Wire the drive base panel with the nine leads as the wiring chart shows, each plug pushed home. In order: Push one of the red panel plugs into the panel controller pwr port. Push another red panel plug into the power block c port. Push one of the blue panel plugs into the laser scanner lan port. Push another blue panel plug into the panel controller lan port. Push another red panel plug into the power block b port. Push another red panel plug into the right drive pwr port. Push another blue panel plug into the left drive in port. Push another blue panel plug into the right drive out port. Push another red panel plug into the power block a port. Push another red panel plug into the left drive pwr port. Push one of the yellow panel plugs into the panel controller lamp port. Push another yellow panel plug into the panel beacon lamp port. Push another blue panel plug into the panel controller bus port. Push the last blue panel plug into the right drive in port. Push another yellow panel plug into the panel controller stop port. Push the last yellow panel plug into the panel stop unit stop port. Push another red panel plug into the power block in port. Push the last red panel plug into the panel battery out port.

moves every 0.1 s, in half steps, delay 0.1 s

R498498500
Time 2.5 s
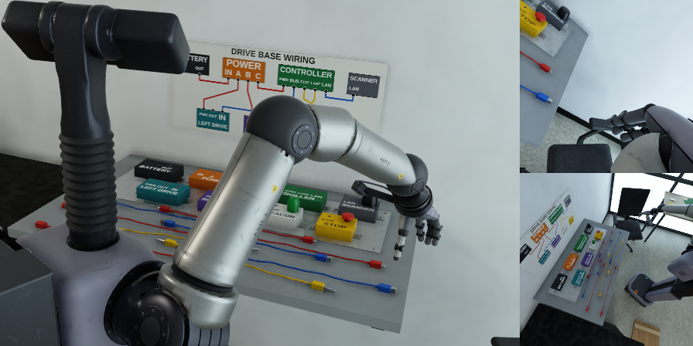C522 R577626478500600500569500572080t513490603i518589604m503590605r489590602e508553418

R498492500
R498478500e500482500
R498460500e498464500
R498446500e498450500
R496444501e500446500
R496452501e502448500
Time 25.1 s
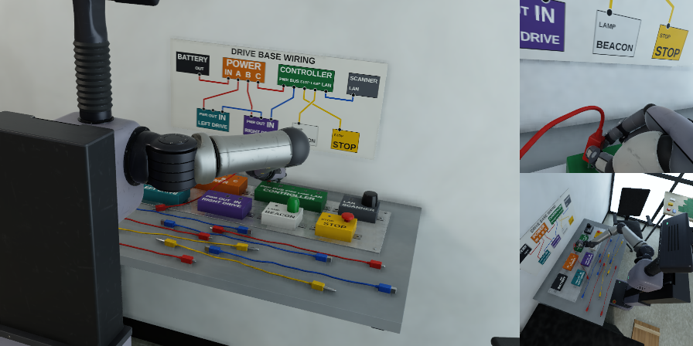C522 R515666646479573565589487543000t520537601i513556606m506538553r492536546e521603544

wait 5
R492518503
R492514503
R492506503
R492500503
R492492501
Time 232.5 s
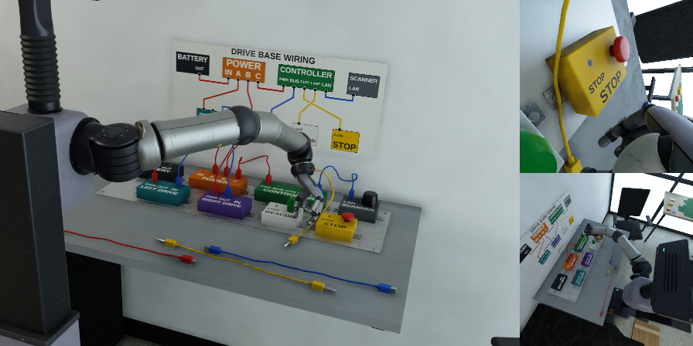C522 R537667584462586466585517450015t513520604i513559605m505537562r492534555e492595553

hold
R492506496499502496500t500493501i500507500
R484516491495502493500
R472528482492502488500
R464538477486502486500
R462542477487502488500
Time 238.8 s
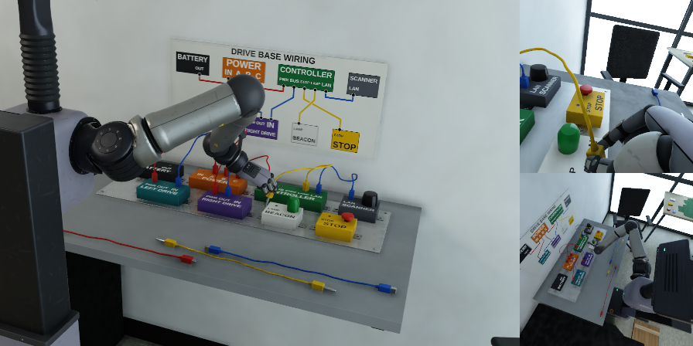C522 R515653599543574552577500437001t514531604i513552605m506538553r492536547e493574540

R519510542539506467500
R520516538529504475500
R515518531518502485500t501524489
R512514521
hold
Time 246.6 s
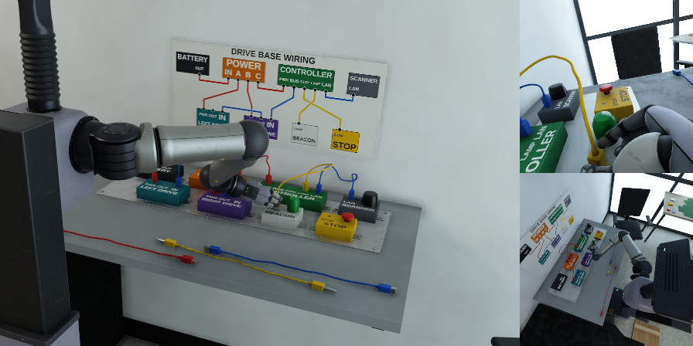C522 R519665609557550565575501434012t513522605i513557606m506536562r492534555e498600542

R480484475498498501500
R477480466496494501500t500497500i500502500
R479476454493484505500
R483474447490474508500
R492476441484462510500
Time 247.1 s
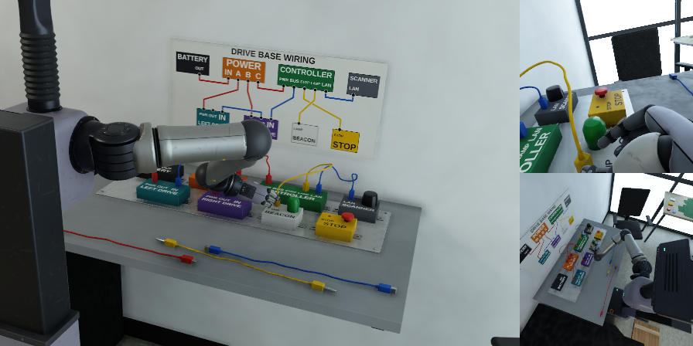C522 R516662604554552566577500436014t513520605i513558606m506536562r492534555e500598537

R499478439481452511500
R506480439477444513500
R510482439475438513500
R511486441474434509500
R511486443472432506500e429584326
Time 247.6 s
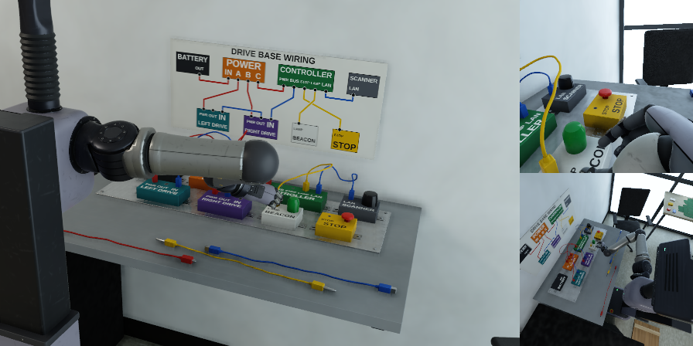C522 R517658592527565571593501464015t513519605i513559606m506536562r492534555e501601505

R516488443473432501500e426562365
R519488440472434499500e435526396
R521488439471434497500e446504420
R519488440471434496500
R518488443469434492500
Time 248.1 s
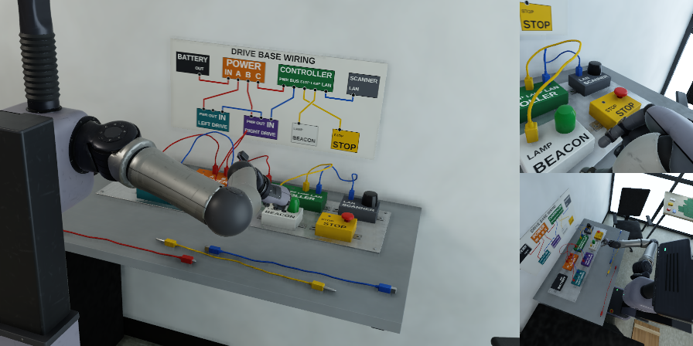C522 R518657581494579561600502508016t513519605i513559606m506536562r492534555e489612477

R517488445471436489500
R517488447467438486500
R515490448464442483500
R511490447460448478500
R509492448458452472500
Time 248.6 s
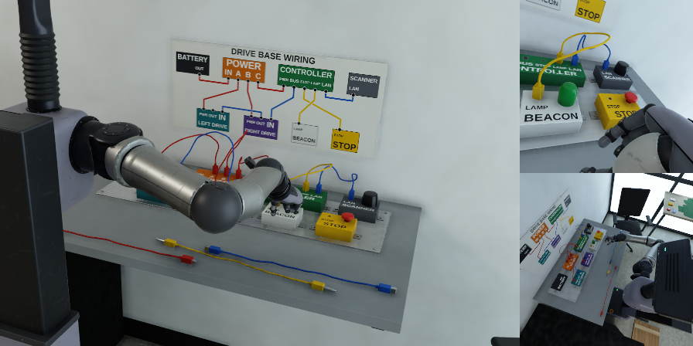C522 R522656568478591536587502549016t513519605i513559606m506536562r492534555e485606471

R506492447454456467500
R506494447453458464500
R505496449454460461500
R506500451455462459500
R504506456459462455500
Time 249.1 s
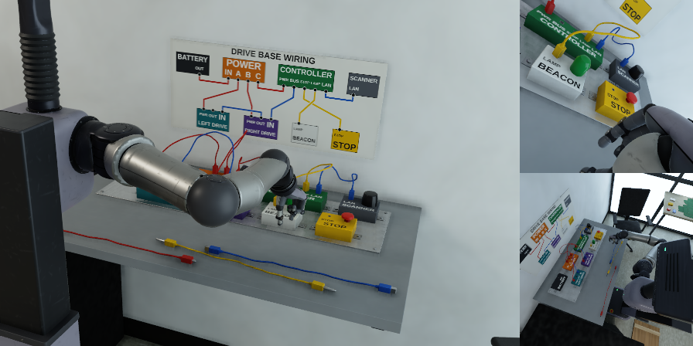C522 R524655556494600502569503572016t513519605i513559606m506536562r492534555e483602469

R503510461460462453500
R501514466464462451500
R499518467465464451500
R497520469469464449500
R497520469471464449500
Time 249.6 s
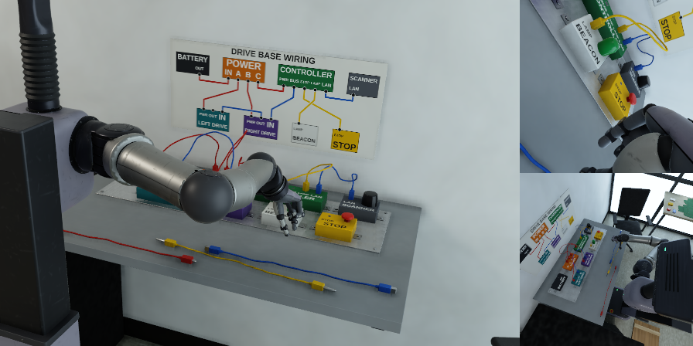C522 R526657547528594479549505587016t513519605i513559606m506536562r492534555e481599466

R499518473476466451500e483482487
R498516475481472458500e486478490
R498514482487478469500
R496510489490484478500
R498506494495490485500
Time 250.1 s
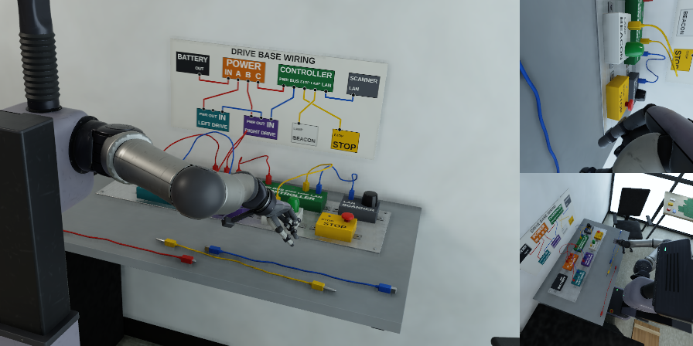C522 R527660542560576475532506595016t513519605i513559606m506536562r492534555e477596463

R497502499
hold
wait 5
R501500502
hold
hold
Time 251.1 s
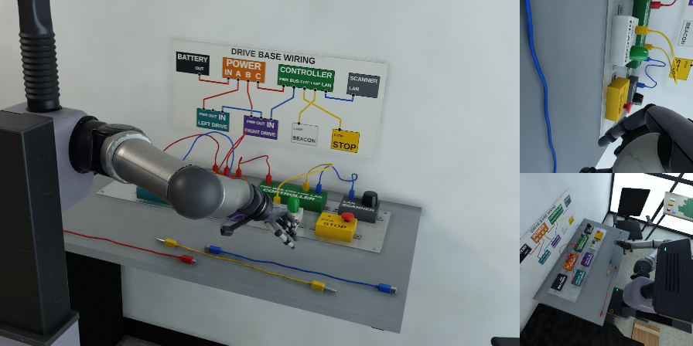C522 R527661541566571476528507596016t513519605i513559606m506536562r492534555e477596463

hold
B500499500
B500492500
B501479501
B501464501
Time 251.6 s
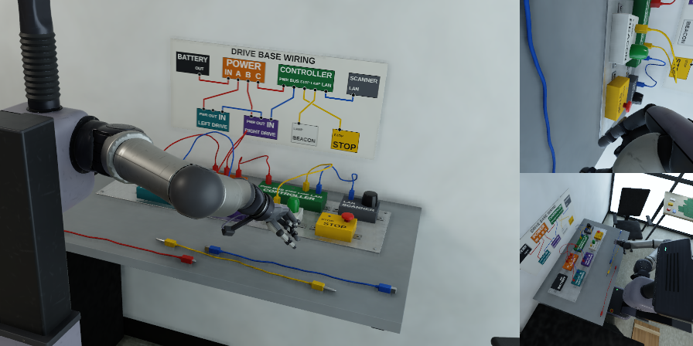C522 R529660540566571476528507596016t513519605i513559606m506536562r492534555e478596463

B501453501
B501445501
B501442501
B501445501
B501451501
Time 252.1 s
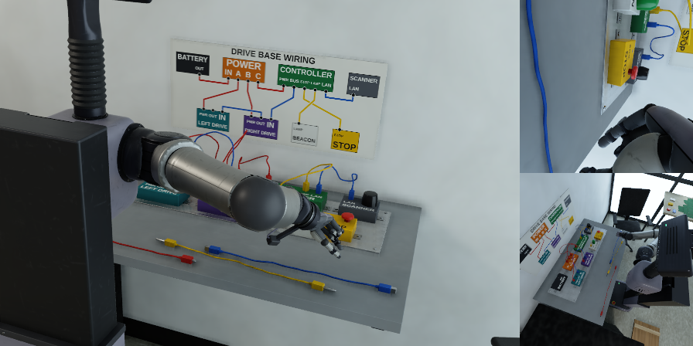C522 R556661532566571476527507596016t513519605i513559606m506536562r492534555e503596455

B501461501
B501474501
B501488500
hold
hold
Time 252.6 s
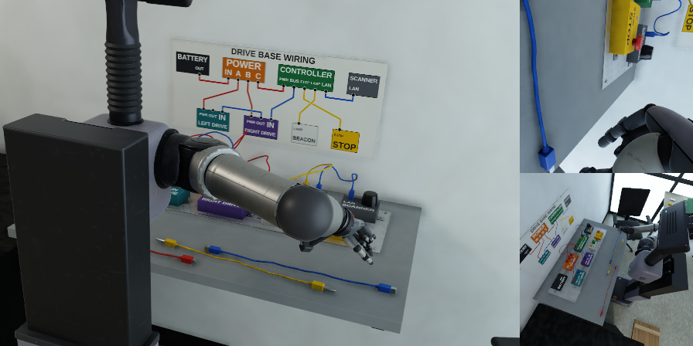C522 R571661528566571476527507596016t513519605i513559606m506536562r492534555e520596450

hold
hold
hold
hold
hold
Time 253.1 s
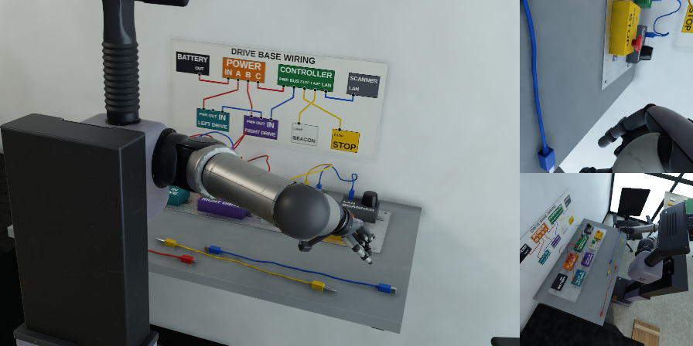C522 R571661528566571476527507596016t513519605i513559606m506536562r492534555e520596450

hold
hold
R504508499t500503500i500499500
R511520496t500502500i500498500
R521538493
R530552488501498502500
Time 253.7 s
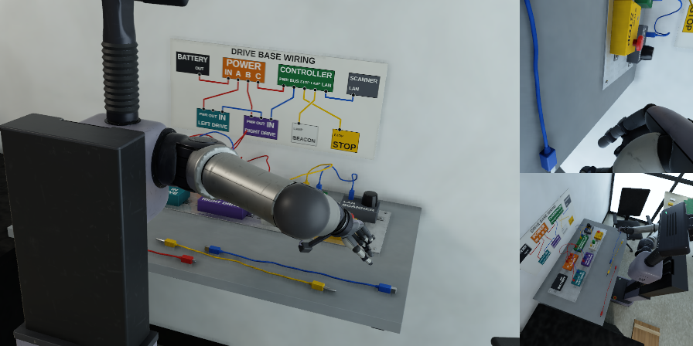C522 R571663527566571476527507596013t513521605i513558606m506536562r492534555e521597450

R531560487
R531562485499498503500
R526554489
R520546491
R513534493
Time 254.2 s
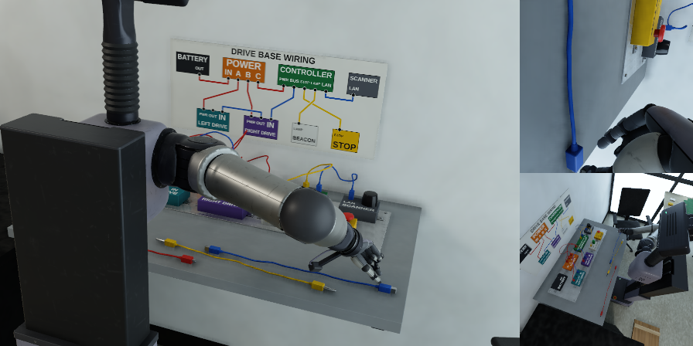C522 R578674525565572477526507596013t513521605i513557606m506536562r492534555e524600453

R508524497
hold
hold
hold
Rt500505500i500495500
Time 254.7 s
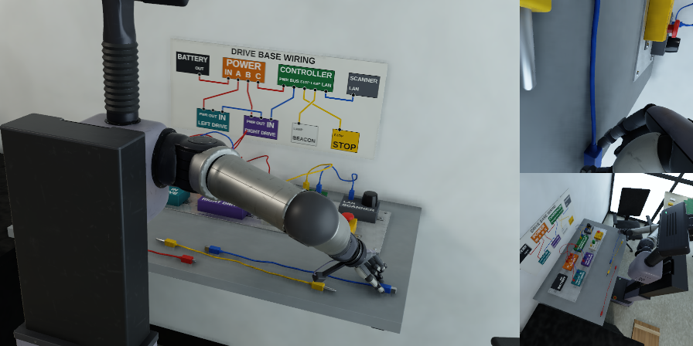C522 R579678524565572477526507596013t513521605i513557606m506536562r492534555e525601454

Rt499506500i500494500
Rt500506500i501494500
Rt500506500i501494500
hold
Rt501510497i501490497m500500499
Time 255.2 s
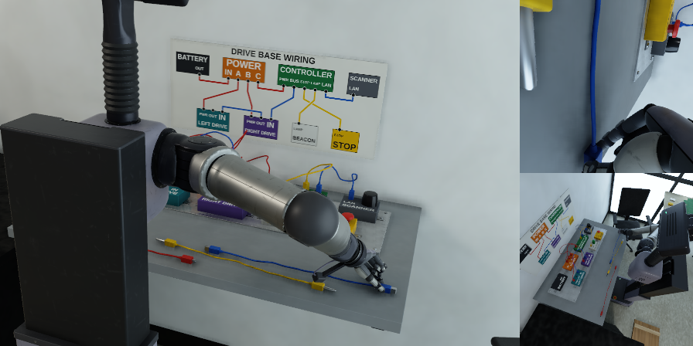C522 R579678524565572477526507596005t513526605i513552606m506536562r492534555e525601454

Rt502519492i503481492m500500497r500500498
Rt503526488i505475487
Rm500500497r500500497
Rt503527488i505475488m500500497
Rr500500498
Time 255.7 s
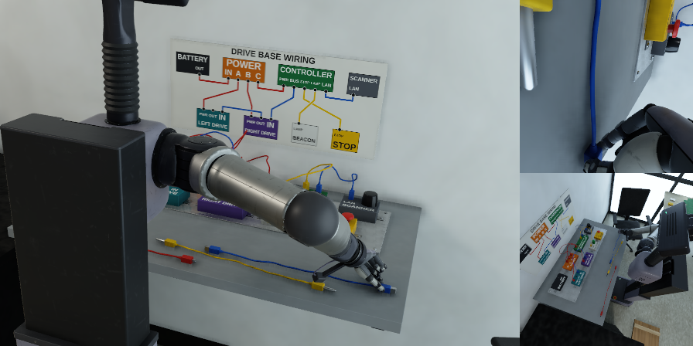C522 R579678524565572477526507596002t513528605i513550605m506536559r492534553e525601454

Rm500500497r500500498
hold
Rm500500497r500500498
hold
Rm500500498r500500498
R497492503
R496480506
R491464512501502504500m500501499r500501499
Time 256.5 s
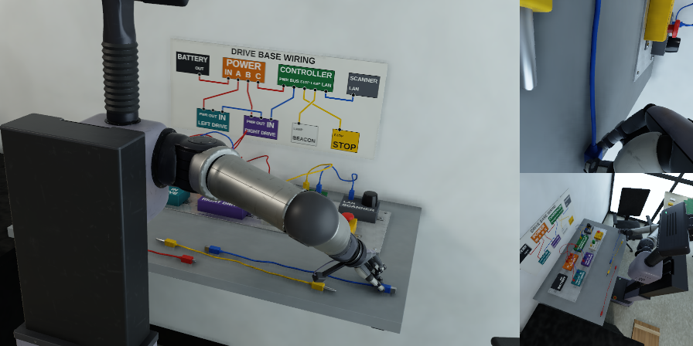C522 R579678524565572477526507596002t513529604i513550606m506537554r492534549e525601454

R485446522503508508500
R471432544507516514500e504486505
R457422564510526522500
R444416583515536531500t503526489r499501499
R434414595518544538500
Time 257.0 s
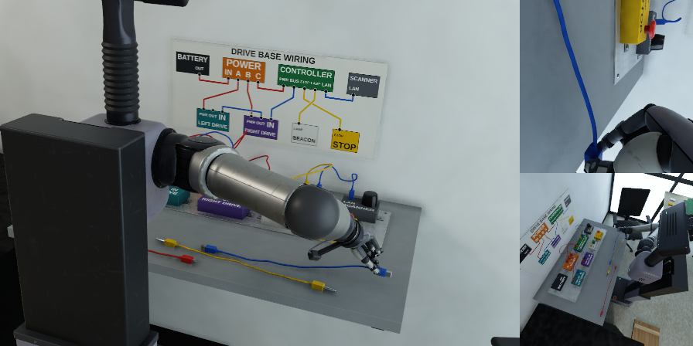C522 R575668530559577475533506594002t512529604i513550606m506538553r492535548e525598454

R427414602523548541500
R424414605525548540500
R424414603528550539500
R424412603532550536500
R424414603535552532500
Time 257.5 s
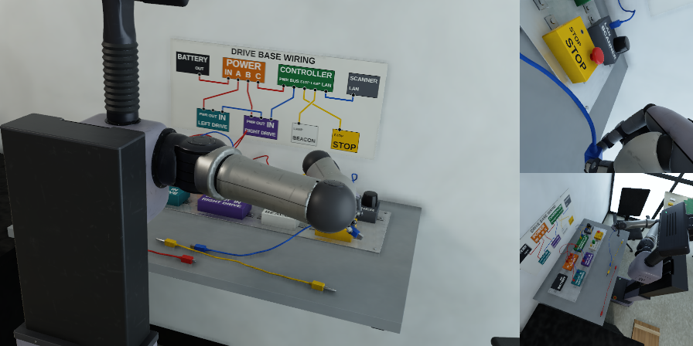C522 R559650551524594475562504578002t512529605i513550606m506538553r491536547e537601470

R424416603536552530500
R422424604538552529500
R418434605541552526500
R415448608542552523500
R410462612545552520500
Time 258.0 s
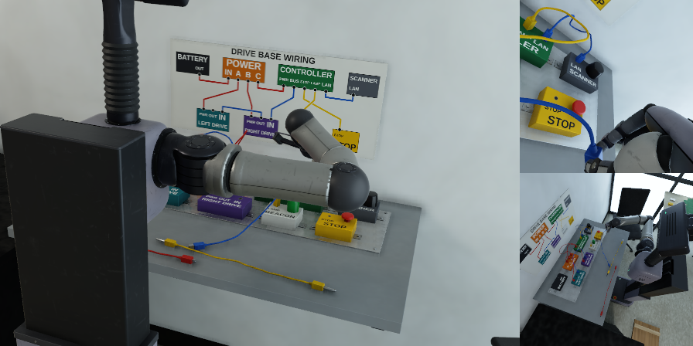C522 R545637570501600494583503555002t512529605i513550606m506538553r491536547e543599486

R409474616546552516500
R408480617547552513500
R406484618548552511500e490494641
R408486617549552508500
R419494619550552504500
